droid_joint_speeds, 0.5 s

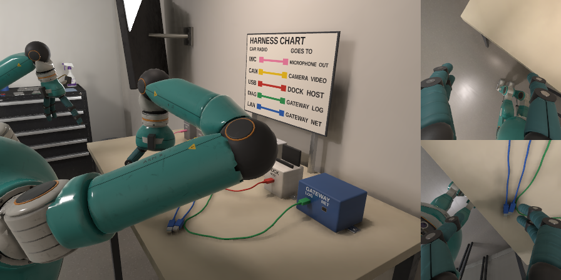R joints 135 73 -64 127 -57 97 -44, 357 -131 103, -4 3 -100, 68 -73 -5, 95, tips 0 -56 145, 12 55 147, -12 55 146. L joints 141 125 -65 126 -67 111 -35, 340 419 165, 24 9 -97, 33 -94 0, 126, tips 0 75 145, 12 -74 147, -12 -74 147. Torso joints 306. Base. Camera 0 -706 432, 65 69 -31, 73 -68 0

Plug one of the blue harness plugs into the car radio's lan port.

[-0.07, 0.01, -0.02, 0.06, -0.07, -0.05, 0.01, 0.25, 0.000, 0.000, 0.000, 0.000, 0.000, 0.000, 0.000, 0.000, 0.000, 0.00, 0.00, 0.00, 0.00, 0.00, 0.00, 0.00, 0.00, 0.000, 0.000, 0.000, 0.000, 0.000, 0.000, 0.000, 0.000, 0.000, 0.000, 0.000, 0.001, 0.000]
